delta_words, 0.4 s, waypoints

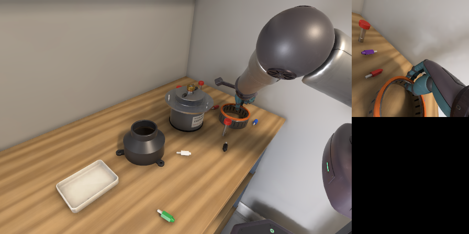R 317 438 723, 11 97 22, 45 -24 86, 6, tips 15 37 125, 24 58 126, 6 58 126, -10 40 66, -21 39 60. Base. Camera 483, 5 58 81, 100 -8 0

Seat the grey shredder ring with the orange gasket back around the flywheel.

R right 0 close 6t505538480i496480491m499480490r500500497l501500497 B500500500
